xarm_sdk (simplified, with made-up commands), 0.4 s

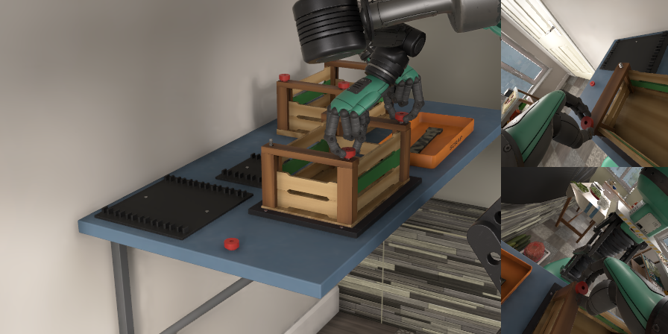R 355 -126 159, -1 0 -100, -100 -1 1, 18, tips 15 31 123, 23 66 125, 6 63 125, -10 43 56, -22 41 51. L 355 121 161, 0 0 -100, -51 -86 0, 19, tips 15 -29 124, 24 -62 126, 7 -64 125, -10 -43 56, -22 -42 51. Base. Camera -284 1435 667, 51 -79 -35, -84 -54 -3
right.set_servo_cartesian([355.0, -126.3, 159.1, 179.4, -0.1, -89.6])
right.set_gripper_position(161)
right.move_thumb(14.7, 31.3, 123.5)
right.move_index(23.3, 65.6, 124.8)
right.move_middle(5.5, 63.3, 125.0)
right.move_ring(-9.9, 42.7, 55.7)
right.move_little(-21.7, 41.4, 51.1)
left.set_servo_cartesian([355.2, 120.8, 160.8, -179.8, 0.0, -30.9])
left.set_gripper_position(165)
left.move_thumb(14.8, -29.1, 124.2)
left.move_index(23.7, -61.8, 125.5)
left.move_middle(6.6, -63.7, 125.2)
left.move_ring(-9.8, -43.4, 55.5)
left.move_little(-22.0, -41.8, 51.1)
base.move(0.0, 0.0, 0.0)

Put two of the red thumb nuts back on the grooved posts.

right.set_servo_cartesian([354.8, -127.2, 157.2, 179.9, -0.2, -120.4])
right.set_gripper_position(26)
right.move_thumb(17.2, 51.8, 116.5)
right.move_index(22.3, 51.6, 120.8)
right.move_middle(6.1, 53.4, 121.5)
right.move_ring(-10.0, 42.9, 55.3)
right.move_little(-21.1, 40.6, 51.8)
left.set_servo_cartesian([355.7, 120.3, 157.9, -179.7, 0.0, -62.2])
left.set_gripper_position(29)
left.move_thumb(16.4, -51.3, 117.2)
left.move_index(22.7, -52.5, 122.5)
left.move_middle(5.8, -51.6, 119.9)
left.move_ring(-9.9, -43.7, 55.3)
left.move_little(-21.6, -41.8, 51.1)
